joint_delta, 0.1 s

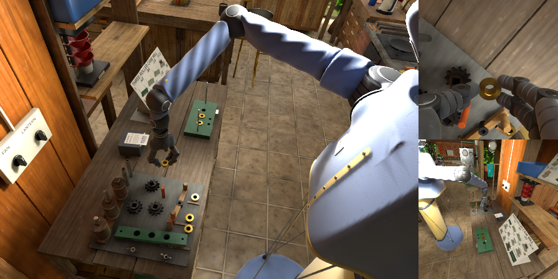R joints 95 28 -120 97 -63 3 -68, 765 -137 129, -2 0 -100, -69 -72 1, 25, tips 0 -24 176, 15 22 177, -15 24 178. Torso joints 903. Base. Camera 396 560 1116, 16 -67 -73, -95 -31 7

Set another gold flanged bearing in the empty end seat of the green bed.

R502534480484515506451485t500520492i500486495m500483494 T507
